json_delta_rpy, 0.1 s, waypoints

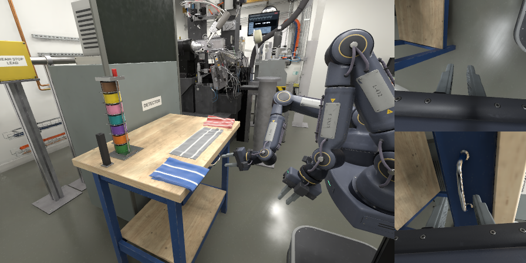R 628 -3 734, 92 -10 -37, 37 -4 93, 42. L 333 199 751, 43 -5 -90, -90 -2 -43, 22. Base. Camera 377 822 1247, 42 -83 -37, -90 -44 -3

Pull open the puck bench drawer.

{"right": {"position": {"x": 10.0, "y": -1.3, "z": -3.7}, "rotation": {"roll": 0.0, "pitch": 0.0, "yaw": 0.3}}, "left": {"position": {"x": -0.1, "y": -0.5, "z": 0.1}}, "base": {"forward": -0.7, "left": 0.1, "turn_left": 0.0}}
